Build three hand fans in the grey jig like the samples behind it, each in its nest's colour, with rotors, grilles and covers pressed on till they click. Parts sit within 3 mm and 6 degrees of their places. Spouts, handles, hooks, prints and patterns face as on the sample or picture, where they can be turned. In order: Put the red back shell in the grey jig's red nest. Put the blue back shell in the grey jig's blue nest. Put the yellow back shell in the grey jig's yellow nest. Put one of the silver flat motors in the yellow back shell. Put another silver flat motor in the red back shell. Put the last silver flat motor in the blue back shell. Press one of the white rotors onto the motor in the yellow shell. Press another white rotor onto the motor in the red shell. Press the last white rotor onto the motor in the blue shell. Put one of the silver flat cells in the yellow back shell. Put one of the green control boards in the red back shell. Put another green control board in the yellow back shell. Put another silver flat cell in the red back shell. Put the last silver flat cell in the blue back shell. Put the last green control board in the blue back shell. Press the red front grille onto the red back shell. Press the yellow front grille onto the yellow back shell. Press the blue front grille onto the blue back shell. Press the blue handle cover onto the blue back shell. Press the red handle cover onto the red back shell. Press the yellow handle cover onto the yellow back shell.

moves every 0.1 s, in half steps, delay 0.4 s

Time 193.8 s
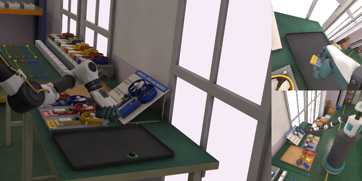C516 R481648626500600500585500447016t517525606i518567608m507545563r490542556l478541551e415610572

B541564468
B542564468
B542564468
B541563469
B541563469
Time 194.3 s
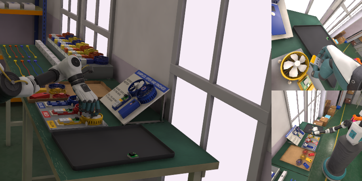C516 R462648639500600500578500438016t517525606i518567608m507545563r490542556l478541551e390610593

B541563469
B539561470
B539560471
B537557472
B536555473
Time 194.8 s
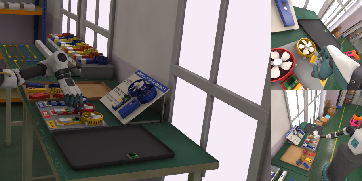C516 R444648655500600500570500429016t517525606i518567608m507545563r490542556l478541551e367610617

B534553474
Rt499502499i501494497r500501499 B532549475
B531548476
B528544478
B526541480
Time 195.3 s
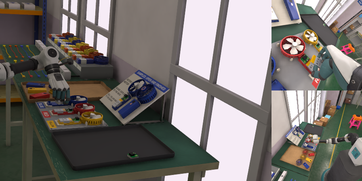C516 R429648671500600500563500422016t517525606i518567608m507545563r490542556l478541551e348610642

B524537482
B521534484
B518530486
B516525487
B514521489
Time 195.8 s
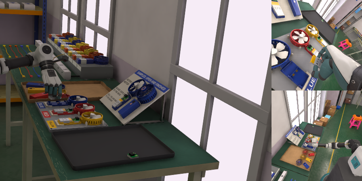C516 R419648684500600500556500417016t517525607i518567608m507545563r490543556l478541551e336610662

B511517491
B508513494
B505509496
hold
hold
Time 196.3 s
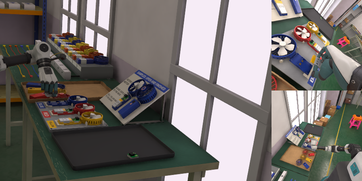C516 R413648692500600500552500414016t517525607i518567608m507545563r490543556l478541551e329610675

hold
hold
hold
hold
hold
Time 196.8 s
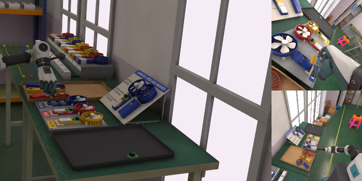C516 R412648694500600500551500414016t517525607i518567608m507545563r490543556l478541551e327610679

hold
hold
R501500504500504500500
R506504510500510500500
R512514518500516500500
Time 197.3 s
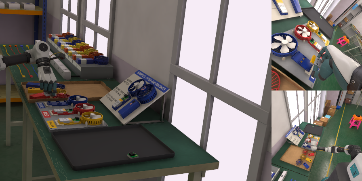C516 R412648694500600500551500414016t517525607i518567608m507545563r490543556l478541551e327610679

R515526523500518500500
R511530520499514498500
R505528512499510498500
R499516504500506500500
hold
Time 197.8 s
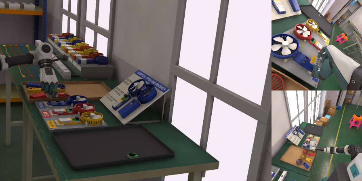C516 R414651696499600500544501410016t517525607i518567608m507545563r490543556l478541551e329611684

hold
hold
hold
hold
hold
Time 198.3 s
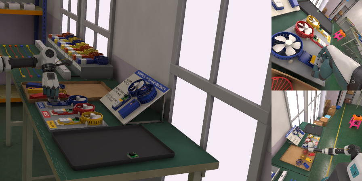C516 R415656698500600500538500407016t517525607i518567608m507545563r490543556l478541551e330611692

hold
hold
R496496499
hold
hold
R498496499
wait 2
R500498500501498498500
R502502501
R502508501
R499512502500498500500
